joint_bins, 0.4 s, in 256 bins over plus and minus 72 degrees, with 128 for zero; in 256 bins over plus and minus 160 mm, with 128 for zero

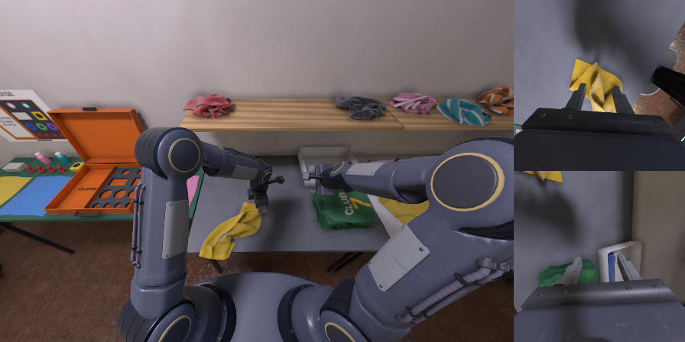R joints -37 19 -46 121 35 10 -135, 490 -228 220, 57 11 -81, 82 1 57, 66. L joints -28 50 1 97 -26 46 -29, 440 -8 117, 0 0 -100, -98 -22 0, 50. Torso joints 519. Base. Head 0 48. Camera 52 -1 771, 67 0 -74, 0 -100 0

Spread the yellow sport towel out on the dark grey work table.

128 128 128 128 128 128 128 154 129 135 127 125 127 123 129 108 128 128 128 128 128 128
